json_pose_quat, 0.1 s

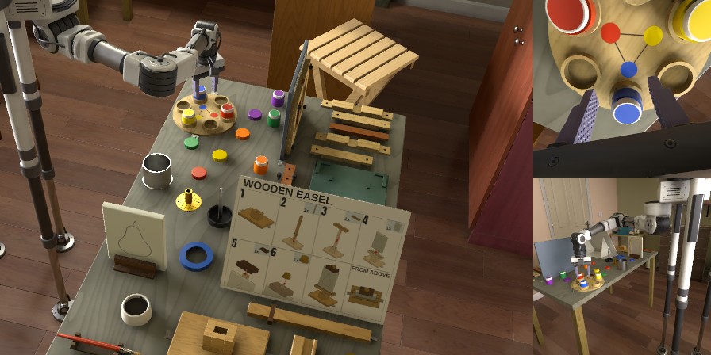R 665 55 74, 1 0 -100, -92 -39 -1, 56. Base. Camera 397 -1685 1452, 20 68 -71, 98 -20 8
{"arm": {"position": [0.665, 0.055, 0.074], "rotation": [0.001, -0.833, 0.554, -0.004], "gripper": 0.056}, "base": [0.000, 0.000, 0.000]}

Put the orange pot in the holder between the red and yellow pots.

{"arm": {"position": [0.683, 0.001, 0.080], "rotation": [0.001, -0.807, 0.590, -0.004]}}
